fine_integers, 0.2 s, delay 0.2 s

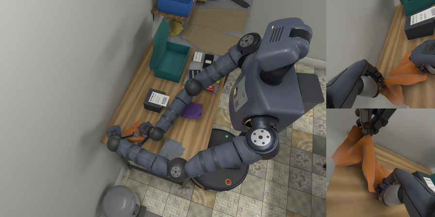R 560 71 16, 0 0 -100, 74 -67 0, 0, tips 15 37 125, 22 51 126, 5 50 126, -12 47 122, -27 49 109. L 680 129 109, 0 0 -100, -45 89 0, 0, tips 16 -48 121, 18 -59 126, 4 -52 123, -12 -50 122, -27 -53 110. Base. Camera 386 500 1217, 6 -46 -89, -99 -11 -1
56010,7103,1568,28704,12721,14,0,1501,3734,12527,2159,5100,12580,461,5014,12561,-1240,4707,12176,-2739,4881,10943,67971,12867,10862,-7240,30562,-20,0,1579,-4792,12061,1840,-5902,12558,388,-5205,12317,-1223,-5049,12153,-2711,-5308,10950,0,0,0

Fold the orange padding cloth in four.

55980,6779,1749,28679,12782,-14,0,1702,5855,11738,2022,4087,12183,433,4531,12340,-1240,4699,12176,-2801,4914,10931,67969,12881,10853,-7373,30530,-22,0,1854,-6726,11033,1946,-3928,11753,404,-4729,12081,-1223,-5042,12154,-2702,-5305,10951,-17,0,4
